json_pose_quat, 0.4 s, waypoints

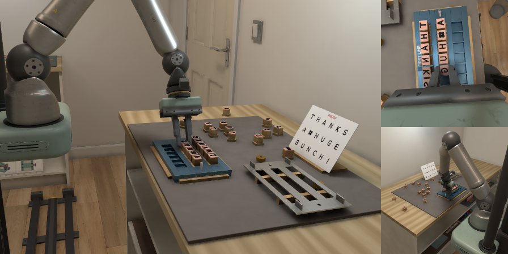R 434 -211 45, 0 -43 -90, -100 0 0, 19. Base. Camera 140 -1156 411, 30 90 -31, 95 -30 3
{"arm": {"position": [0.434, -0.211, 0.045], "rotation": [0.153, 0.690, -0.690, 0.156], "gripper": 0.019}, "base": [0.000, 0.000, 0.000]}

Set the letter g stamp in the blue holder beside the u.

{"arm": {"rotation": [0.152, 0.690, -0.690, 0.157], "gripper": 0.031}}
